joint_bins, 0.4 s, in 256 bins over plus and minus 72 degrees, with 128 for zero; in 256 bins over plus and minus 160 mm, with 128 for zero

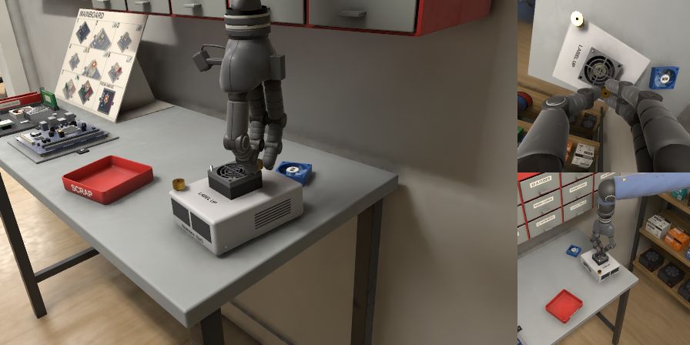R joints -34 118 25 107 -71 17 128, 653 -596 874, 1 0 -100, 100 -7 1, 4, tips 0 -15 177, 15 12 178, -15 12 179. Torso joints 537. Base. Camera 96 -845 1140, 83 36 -43, 38 -92 -5

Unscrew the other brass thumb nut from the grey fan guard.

132 132 120 128 134 131 84 0 128 128 128 128 128 128 128 128 128 128 128 128 128
